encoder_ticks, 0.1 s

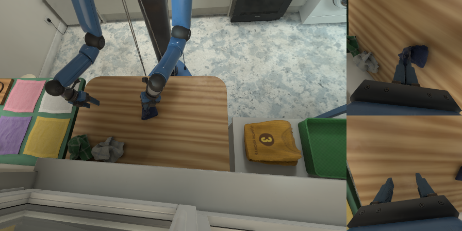R joints 21 17 85 11 -108 -30, 498 -331 230, -4 21 -98, -21 96 21, 60. L joints -16 8 95 22 -85 38, 509 7 242, 17 -44 -88, -32 82 -48, 7. Torso joints 717. Base. Camera 812 276 1028, -31 -14 -94, -8 99 -12
2283,2236,3012,2170,824,1706,60,1870,2140,3124,2304,1079,2483,7,717,0,0,2048

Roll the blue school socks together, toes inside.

2283,2237,3011,2170,824,1705,60,1879,2129,3129,2318,1092,2483,7,717,0,0,2048
